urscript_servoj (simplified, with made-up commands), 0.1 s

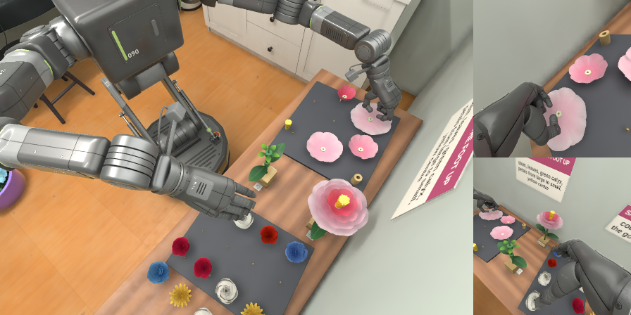R joints -61 145 75 76 116 -51 19, 624 -100 224, -14 31 -94, 91 41 0, 96, tips 15 -12 123, 21 106 124, 4 106 125, -13 107 122, -28 104 102. L joints 74 48 -54 56 65 -57 3, 680 450 35, 3 0 -100, -100 0 -3, 7, tips 17 -31 106, 18 -63 108, 6 -44 74, -10 -40 66, -22 -39 60. Torso joints 199. Base. Camera 806 -193 747, -38 26 -89, 64 77 -5
right: servoj([-1.0630, 2.5351, 1.3109, 1.3238, 2.0169, -0.8918, 0.3255])
right: rq_move(0)
right: set_thumb([0.015, -0.012, 0.123])
right: set_index([0.021, 0.106, 0.124])
right: set_middle([0.004, 0.106, 0.125])
right: set_ring([-0.013, 0.107, 0.122])
right: set_little([-0.028, 0.104, 0.102])
left: servoj([1.2916, 0.8399, -0.9405, 0.9827, 1.1375, -0.9890, 0.0447])
left: rq_move(236)
left: set_thumb([0.017, -0.031, 0.106])
left: set_index([0.018, -0.063, 0.108])
left: set_middle([0.006, -0.044, 0.074])
left: set_ring([-0.010, -0.040, 0.066])
left: set_little([-0.022, -0.039, 0.060])
set_torso([0.199])
set_base([0.000, 0.000, 0.0000])

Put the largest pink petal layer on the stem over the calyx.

left: servoj([1.2735, 0.8347, -0.9390, 0.9730, 1.1366, -0.9682, 0.0395])
left: set_thumb([0.018, -0.031, 0.106])
left: set_index([0.018, -0.064, 0.107])
left: set_ring([-0.010, -0.040, 0.067])
left: set_little([-0.021, -0.039, 0.060])
set_base([0.000, 0.000, 0.0001])
